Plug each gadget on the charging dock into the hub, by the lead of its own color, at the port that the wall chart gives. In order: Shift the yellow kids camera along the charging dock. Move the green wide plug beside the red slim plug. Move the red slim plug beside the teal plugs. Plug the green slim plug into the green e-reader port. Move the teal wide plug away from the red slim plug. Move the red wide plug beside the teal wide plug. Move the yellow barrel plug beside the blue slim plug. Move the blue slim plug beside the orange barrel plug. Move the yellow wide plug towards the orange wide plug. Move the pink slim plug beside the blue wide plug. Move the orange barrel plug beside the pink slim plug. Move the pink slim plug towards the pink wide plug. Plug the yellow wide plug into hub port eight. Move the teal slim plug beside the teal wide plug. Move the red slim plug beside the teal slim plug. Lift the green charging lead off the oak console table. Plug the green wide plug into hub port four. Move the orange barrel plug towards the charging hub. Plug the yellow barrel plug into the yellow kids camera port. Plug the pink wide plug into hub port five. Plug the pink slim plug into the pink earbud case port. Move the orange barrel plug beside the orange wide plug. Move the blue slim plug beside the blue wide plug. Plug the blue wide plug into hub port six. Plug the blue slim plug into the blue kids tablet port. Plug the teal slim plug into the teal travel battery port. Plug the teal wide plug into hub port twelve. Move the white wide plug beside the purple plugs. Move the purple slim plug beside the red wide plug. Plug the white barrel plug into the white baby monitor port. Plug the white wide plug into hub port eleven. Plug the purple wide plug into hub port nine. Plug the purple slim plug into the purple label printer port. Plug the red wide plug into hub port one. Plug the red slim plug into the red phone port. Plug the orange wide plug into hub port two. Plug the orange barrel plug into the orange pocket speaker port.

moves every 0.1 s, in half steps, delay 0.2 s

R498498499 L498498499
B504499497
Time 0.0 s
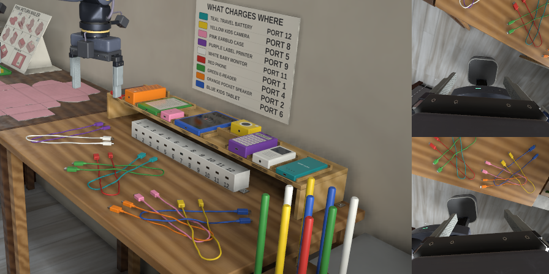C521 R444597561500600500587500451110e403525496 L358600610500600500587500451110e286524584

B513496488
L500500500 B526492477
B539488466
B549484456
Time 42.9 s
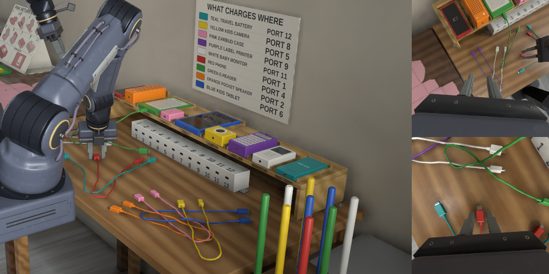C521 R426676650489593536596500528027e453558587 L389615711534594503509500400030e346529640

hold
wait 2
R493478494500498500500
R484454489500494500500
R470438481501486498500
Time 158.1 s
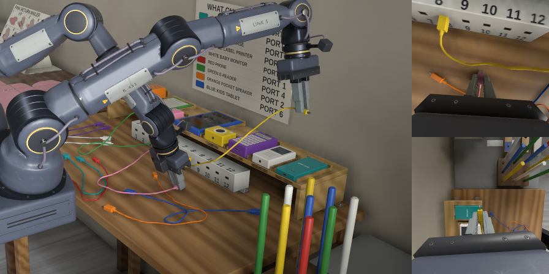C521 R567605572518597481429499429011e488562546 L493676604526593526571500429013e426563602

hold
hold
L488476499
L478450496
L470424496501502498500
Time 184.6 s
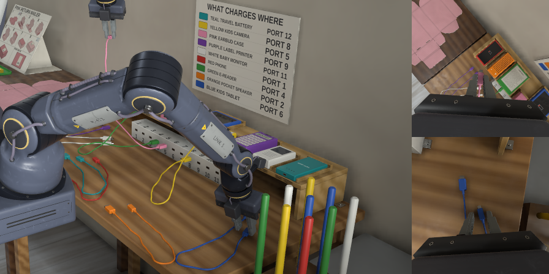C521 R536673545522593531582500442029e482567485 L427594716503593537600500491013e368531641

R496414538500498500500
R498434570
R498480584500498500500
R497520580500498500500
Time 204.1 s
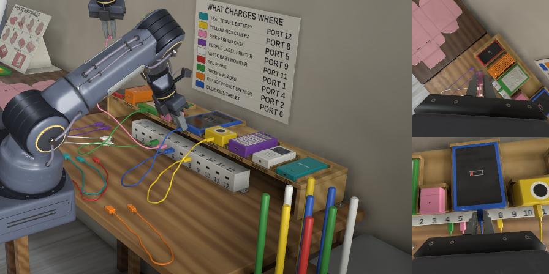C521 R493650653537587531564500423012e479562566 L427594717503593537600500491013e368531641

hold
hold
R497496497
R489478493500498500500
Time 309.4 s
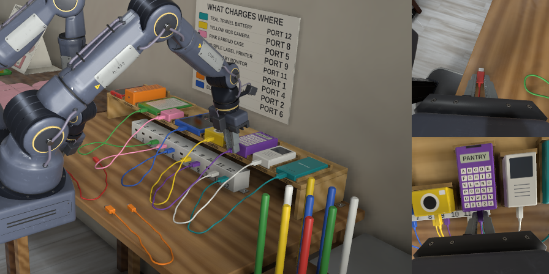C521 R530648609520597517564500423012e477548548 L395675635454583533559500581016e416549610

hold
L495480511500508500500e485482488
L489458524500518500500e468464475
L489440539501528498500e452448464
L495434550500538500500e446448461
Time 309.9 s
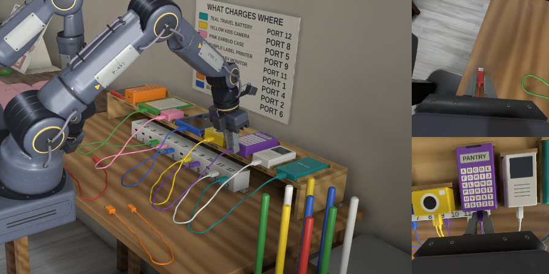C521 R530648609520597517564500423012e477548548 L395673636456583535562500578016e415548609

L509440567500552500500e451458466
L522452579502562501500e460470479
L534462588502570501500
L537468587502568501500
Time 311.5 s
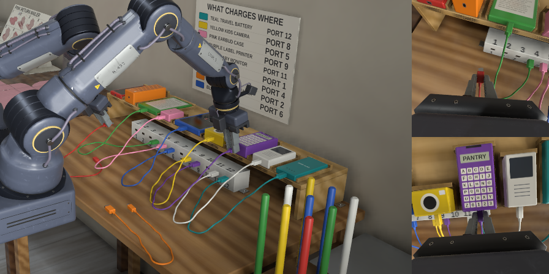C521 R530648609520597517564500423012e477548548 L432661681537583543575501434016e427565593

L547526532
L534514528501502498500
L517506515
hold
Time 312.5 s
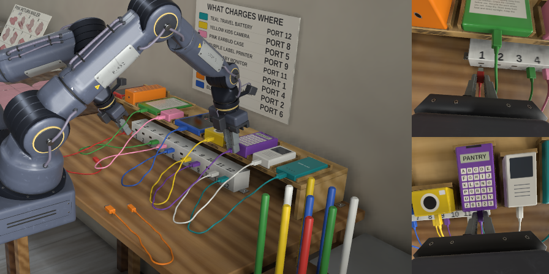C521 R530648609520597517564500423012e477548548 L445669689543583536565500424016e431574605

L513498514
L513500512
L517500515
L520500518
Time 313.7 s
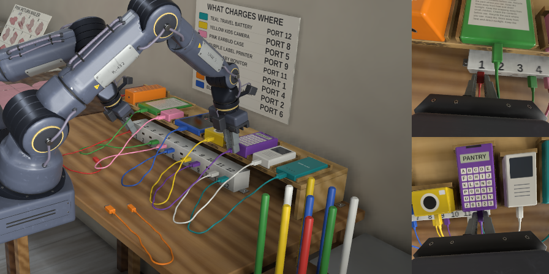C521 R530648609520597517564500423012e477548548 L449669693542583536565500424016e431575608

hold
hold
hold
R498498499500500500512 L496498499500500500512
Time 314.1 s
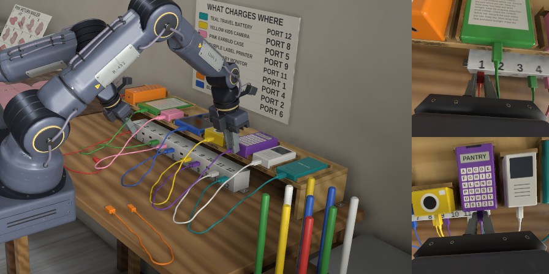C521 R530648609520597517564500423012e477548548 L449669693543583536565500424016e432575607

hold
hold
R498498499501500498500
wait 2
Le492484512
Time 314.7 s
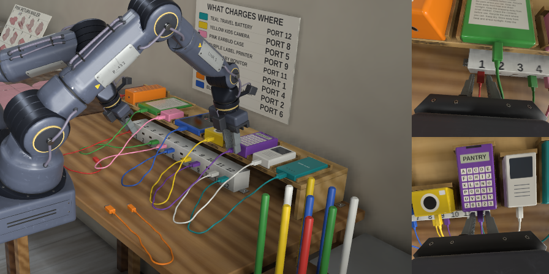C521 R530648609520596517564500423024e477548548 L449669693543583536565500424028e432575607

Le478458534
Le468440549
Le460438557
Le457442559
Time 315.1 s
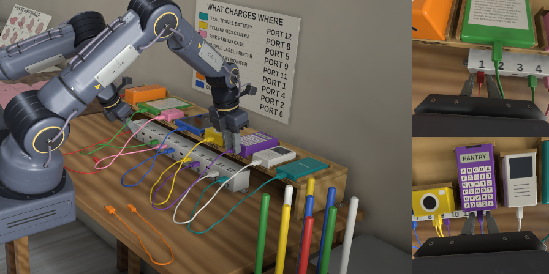C521 R530648609520596517564500423024e477548548 L449669693543583536565500424028e430571610

Le455452558
Le455458558
Le453464558
Le456472554
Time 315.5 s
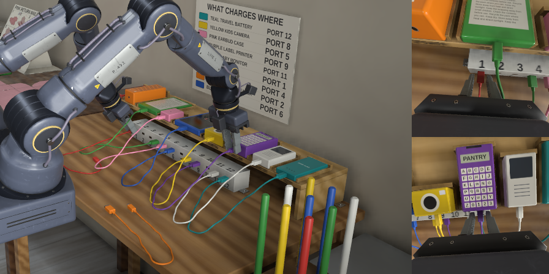C521 R530648609520596517564500423024e477548548 L449669693543583536565500424028e421559622

R498498499500500500506 L498500499500500500497e457478551
R495484496 L491486494e460474533
R491464489500498500500 L481466485e459462507
R489446464501492498500 L471442471e449444488
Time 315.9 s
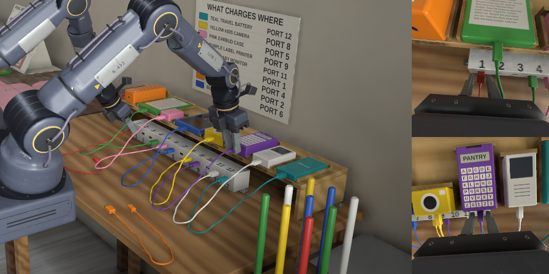C521 R529648609520596517564500423024e477548548 L449669693543583536565500424028e412553632

R495440428501482498500 L460424464500500500497e428430482
R501440399502474499500 L457412461e402422488
R502446385505470497500 L458410464e371424502
R503450381503468497500 L467418462497488503500e367440507
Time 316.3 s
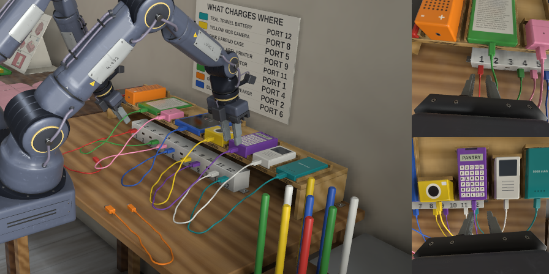C521 R528637599520596519571500429030e473542539 L442656687543583536565500424025e401541631

R503450381503468497500 L475432456494470507500e395458498
R505450383502468499500 L481460439489450509500e455474475
R506450379504468499500 L484486423485432510500
R504454385504468499500 L482506412481424509500
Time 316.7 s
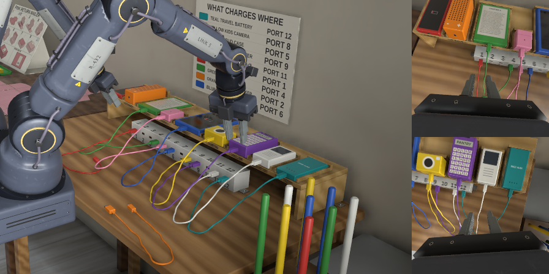C521 R529627574517595526585500447030e466536518 L436640678535585540575500433025e377529630

R505454389502468499500 L480512412479420507500
R503458405502474499500 L479512411480420505500
R500468430502480499500 L480512414479422502500
R499480456501488498500 L481520418480422499500
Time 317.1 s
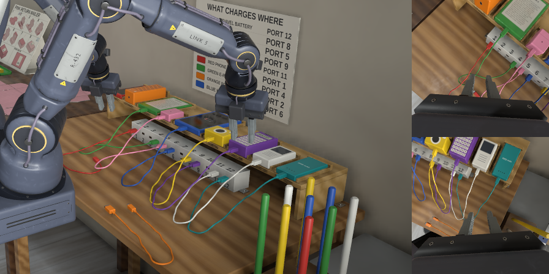C521 R531617551511594532594500467030e457532506 L432641661508591540598499482025e379527621

R497492481500494500500 L483530425480426497500
L486552444483438495500
L491574471487454494500
R498498501 L494582490491468495500
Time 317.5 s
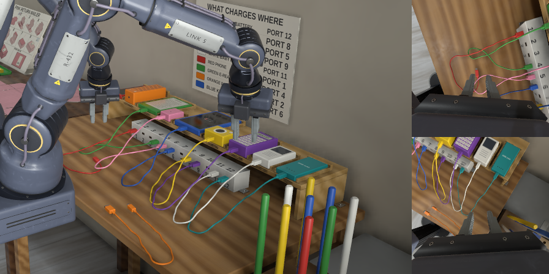C521 R531614543509594534597500474030e454531504 L429646644490596526593500536025e386528615

L497572497495478496500
L498546499497488497500
L498518499
hold
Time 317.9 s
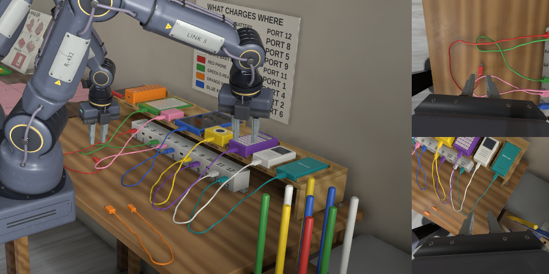C521 R531614543509594533597500474030e454531504 L428662641488598518583500555025e399535616

hold
hold
L498500501
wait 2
L495500503
L490514514500504500500
L484532522500510500500
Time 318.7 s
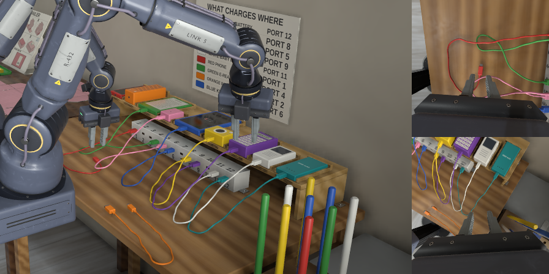C521 R531614543509594533597500474030e454531504 L428663642488598517583500556025e400536617

L484542522
L489542516500504500500
L494540509
L495536503
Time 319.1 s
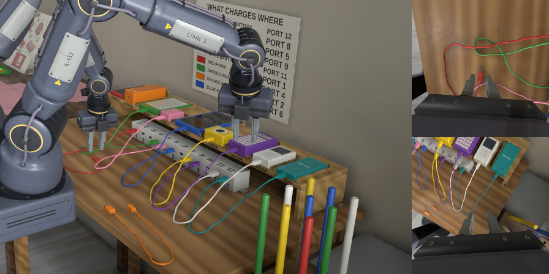C521 R531614543509594533597500474030e454531504 L426668645489598518585500552025e404540620

L502524492
L509510484
L506502485
hold
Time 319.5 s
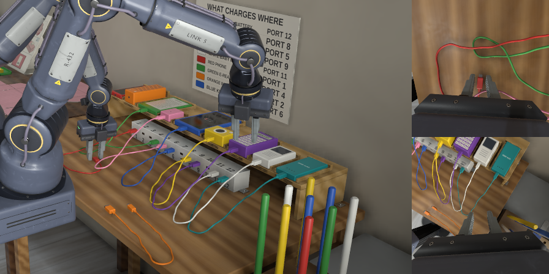C521 R531614543509594533597500474030e454531504 L426676646489598518586500552025e410545620

L498500499
L498500499501500498475
hold
L498498501500500500500
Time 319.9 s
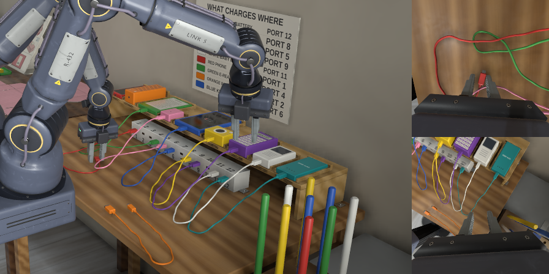C521 R531614543509594533597500474030e454531504 L427676644489598518586500552025e410545619

hold
hold
L498500499
hold
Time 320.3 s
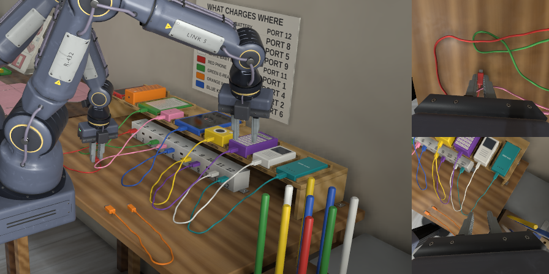C521 R531614543509594533597500474030e454531504 L427676644489598518586500552013e410545619

hold
L479486507500504500500e482486514
L460472516500508500500e461472521
L443458528500514500500e442458524
L434448538500520500500e427452524
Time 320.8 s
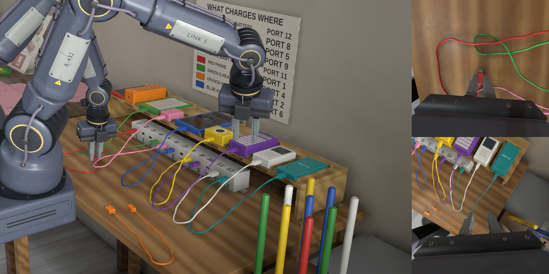C521 R531614543509594533597500474030e454531504 L424674645489598518587500550013e409544620

L427436547500530500500
L424432552500538500500
L420428557500542500500
L424430560501542502500
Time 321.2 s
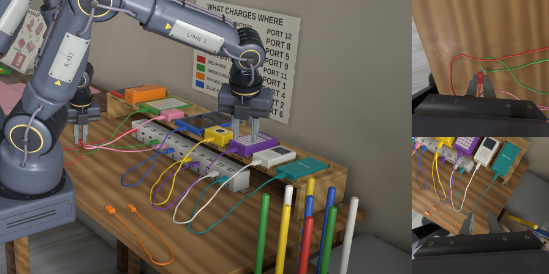C521 R531614543509594533597500474030e454532504 L411663653493598520594500534013e394534625

L435432569501544502500
L449436579502544501500
L470444594502544501500
L491452603502544501500
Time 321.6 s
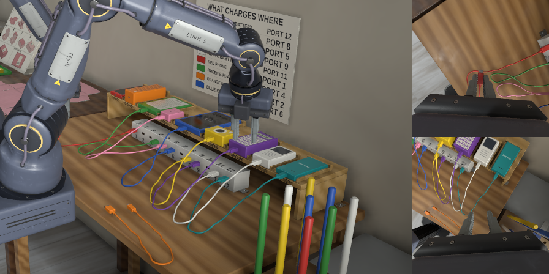C521 R531614543509594533597500474030e454532504 L397648667500598521600500502013e364526631

L501458610499544502500
L503460613500544500500
L507464612502546501500
L516474610502548499500
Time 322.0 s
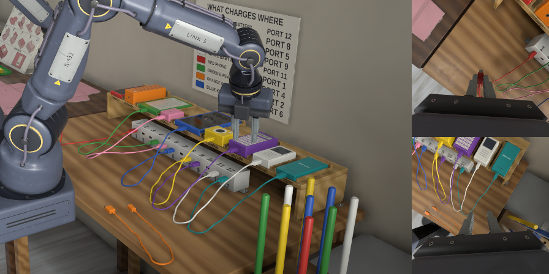C521 R531614543509594533597500474030e455532504 L395639689506598520596500472013e352527635

L536506595502546501500
L556536584502544501500
L570556571502542501500
L571556561501536498500
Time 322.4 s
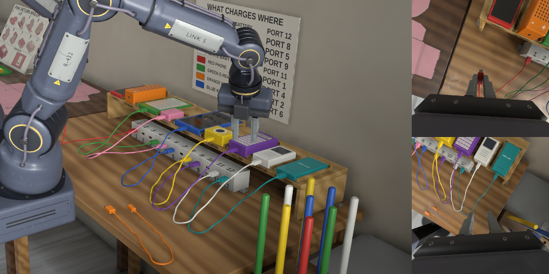C521 R530614543509594533597500474030e454532504 L401637710512598517582500442013e356532646

L565548551501528498500
L556536544502518499500
L550524538
L541516532
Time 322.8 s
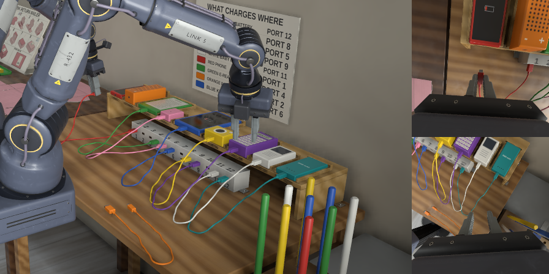C521 R531614543509594533597500474030e454532504 L415648723516598513566499425013e366545661

L524506519
hold
hold
hold
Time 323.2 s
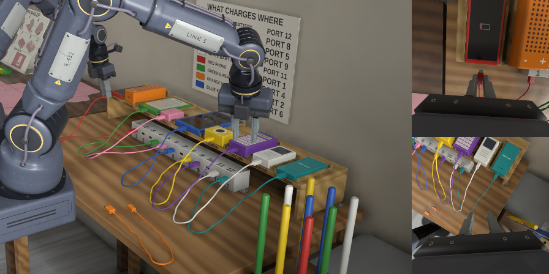C521 R531614543509594533597500474030e454532504 L422651729517598514565500424013e372553666

L505500504
L512502509
L515502512
L515500512
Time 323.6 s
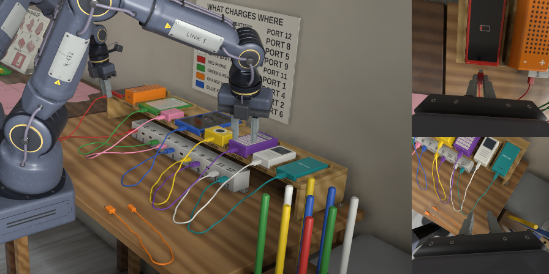C521 R531614543509594533597500474030e454532504 L423651729517598514565500424013e373553666

L515498512
L517500513
L521500516
L522500518
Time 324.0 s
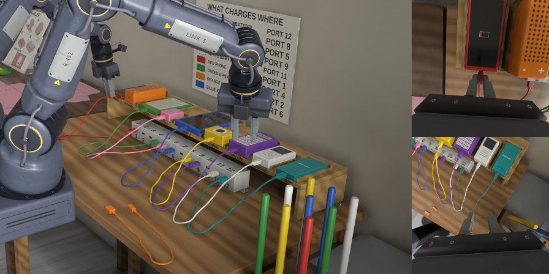C521 R530614543509594533597500474030e454531504 L425651731516598513565500424013e375556668

hold
hold
L509500506
L500500500
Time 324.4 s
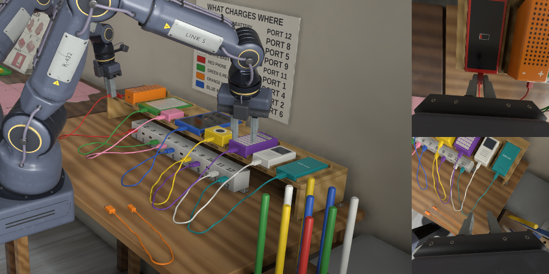C521 R530614543509594534597500474030e455532504 L426651732514598512565500424013e377558669

hold
L501500498
L502500499501502498500
hold
